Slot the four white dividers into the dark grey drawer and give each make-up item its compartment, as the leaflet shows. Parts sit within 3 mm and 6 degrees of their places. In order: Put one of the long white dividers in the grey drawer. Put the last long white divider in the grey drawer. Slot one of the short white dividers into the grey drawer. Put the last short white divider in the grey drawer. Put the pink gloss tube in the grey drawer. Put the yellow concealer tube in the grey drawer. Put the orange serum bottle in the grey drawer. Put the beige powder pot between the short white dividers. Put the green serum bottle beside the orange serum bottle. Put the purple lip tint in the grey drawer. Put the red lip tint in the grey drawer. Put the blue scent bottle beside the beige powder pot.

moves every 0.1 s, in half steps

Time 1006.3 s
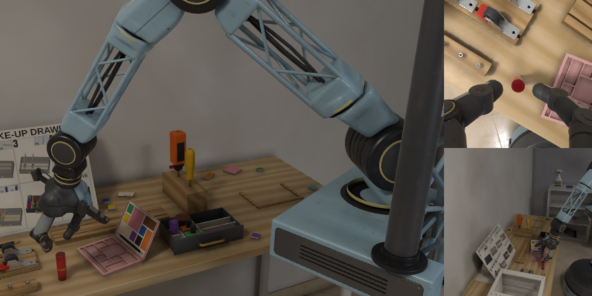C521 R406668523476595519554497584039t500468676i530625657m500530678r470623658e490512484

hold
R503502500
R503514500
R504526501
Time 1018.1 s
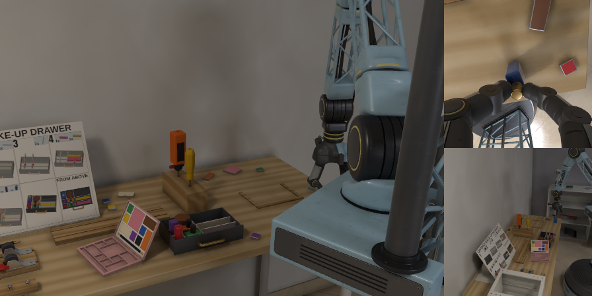C521 R587678617503600501597496525011t500480676i530618662m500515678r470619662e583500576

Ri500492506m500490497r500492506
Ri500492506r500492506
Ri500492505r500492505
R499498499i500492505r500492505
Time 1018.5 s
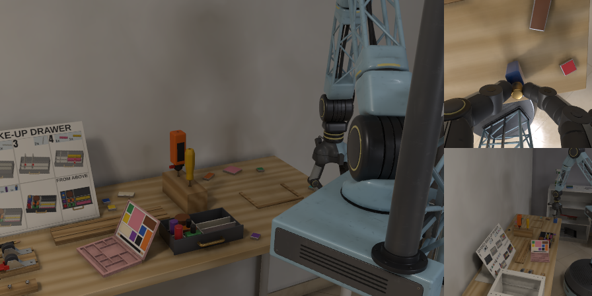C521 R587678617503600501597496525011t500481676i530609669m500515678r470609669e583500576

R496486499i500492505r500493504e501490490
R487472496i500492505r500493504e496480477
R464472488i500492505r500493504e476478473
R436478478499502499500e455482475
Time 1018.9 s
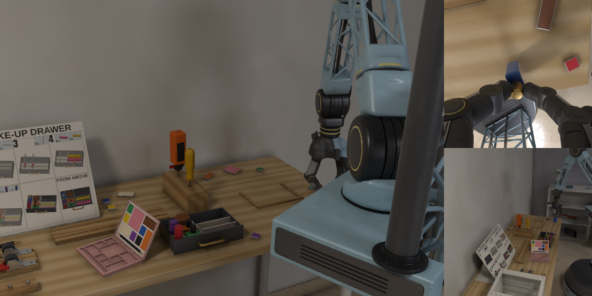C521 R584674615503600501597497525011t500481676i530601674m500515678r470602673e581497572

R407482471499504499500
R390480466500506500500
R381478460
R381478460500504500500
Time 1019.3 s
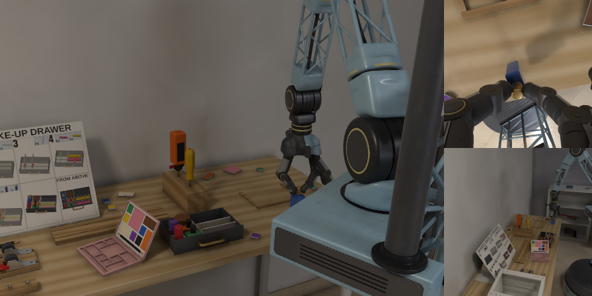C521 R559669607504600501598496521011t500481676i530598676m500515678r470599675e566493565

R381478460500506500500
R380480462
R380478462499504501500
R380478462499504501500e445492457
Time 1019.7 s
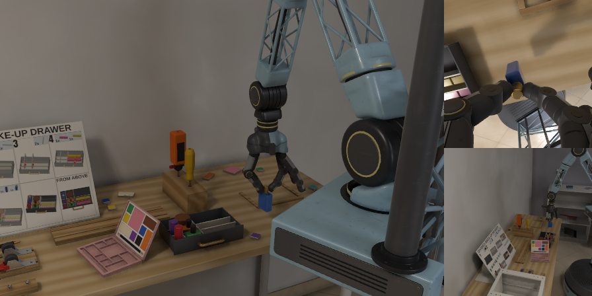C521 R533664599504600501598496517011t500481676i530598676m500515678r470599675e549490555

R380478462499506501500e449494458
R380480462e448498457
R380480462500504500500e448500457
R381478460500506500500
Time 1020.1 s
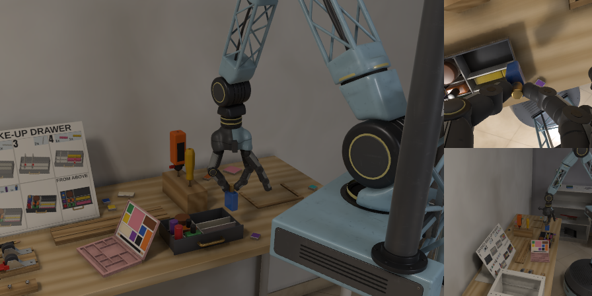C521 R507660590505600500599495514011t500481676i530598676m500515678r470599675e537490545

R380478462
R381480463499504501500
R387480463499504501500
R396480465500504503500
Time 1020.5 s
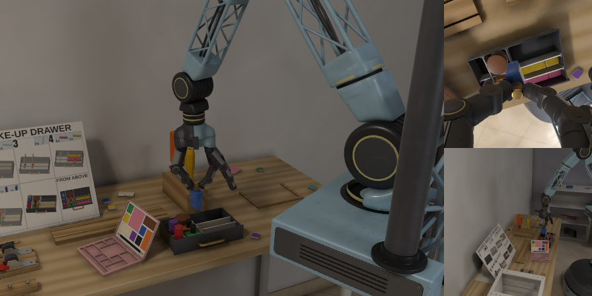C521 R483656582505600500599495510011t500481676i530598676m500515678r470599675e527491536

R410482471500504503500
R424488476
R443498482500502500500
R461506489500502500500e482512499
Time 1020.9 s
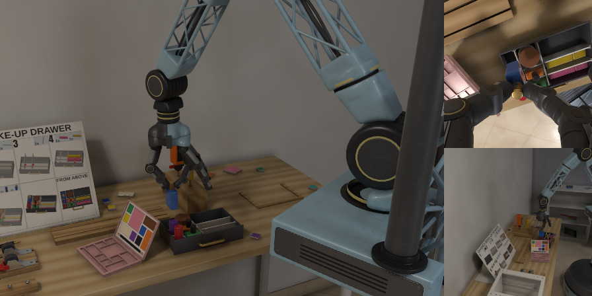C521 R468654577505600500600495508011t500481676i530598676m500515678r470599675e520493531

R480512495
R496514499
R499510499
hold
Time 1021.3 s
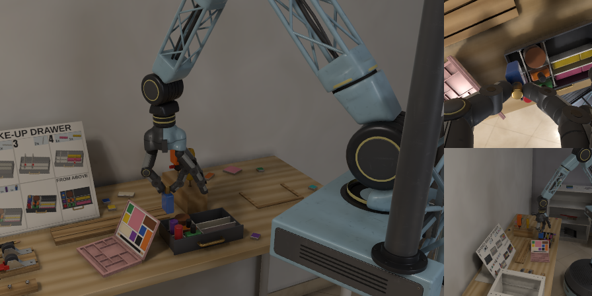C521 R466656577504600500600496508011t500481676i530598676m500515678r470599675e517495532

hold
R503500500
hold
hold
R501518501
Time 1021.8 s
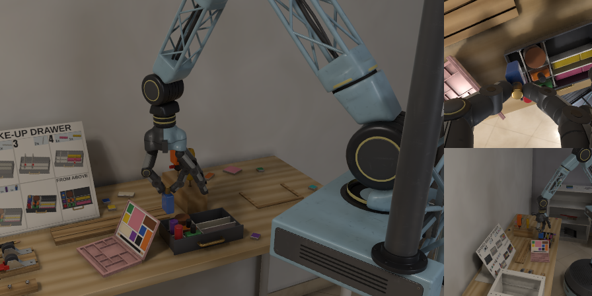C521 R466657577504600500600496508011t500481676i530598676m500515678r470599675e518495532

R501536501499502501500
R501550501
R501554501
R500554500
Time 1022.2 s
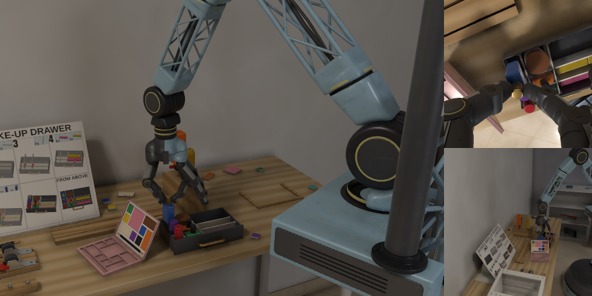C521 R467665577504600499600496507011t500481676i530598676m500515678r470599675e513501536

R500548500
R500538500
R501528499
R500520500
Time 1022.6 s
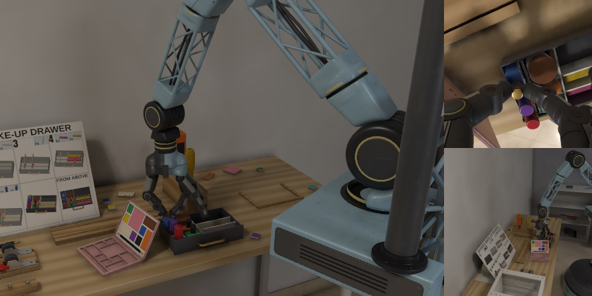C521 R466675577504600499600497507011t500481676i530598676m500515678r470599675e508506539

R500516500t500505498i500501499m500492497r500499500
Rt500502499i500500499m500497499
Rt500499500i500500501m500501500r500501500
Ri500500501r500501500
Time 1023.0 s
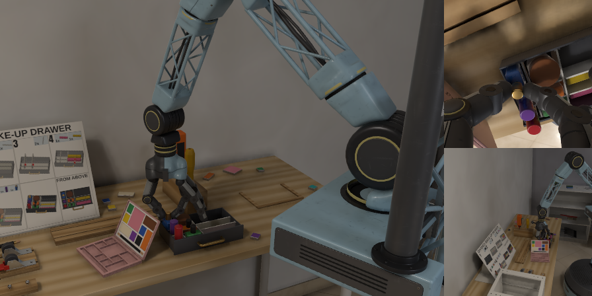C521 R466677577503600499600497507013t500480676i530598675m500516678r470598675e507507540

Rt500499500m500501500
Rt500499500i500501499
Rt500496500i500502498m500503500
Rt500495500i500504498m500503500
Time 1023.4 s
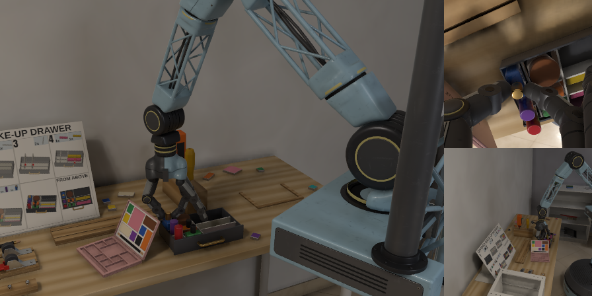C521 R466677577503600499600497507015t500479676i530595678m500517679r470599675e507507540

Rt500497500i500504498r500501499
Rt500499500i500514492m500503500r500513492
Rt500501500i500520487r500515491
Ri500516489r500516490
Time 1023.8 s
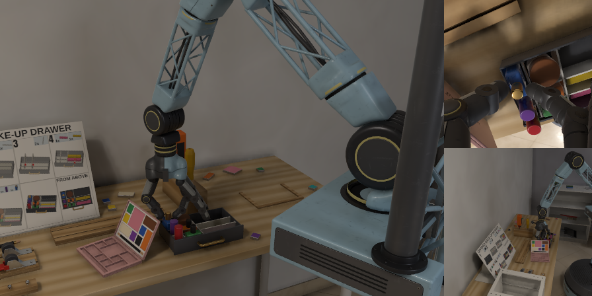C521 R466677577503600499600497507022t500476676i530606672m500521679r470608670e507507540

Rr500513490
Ri500511491r500509493
Ri500510492m500500499
R501498501i500508493r500508493
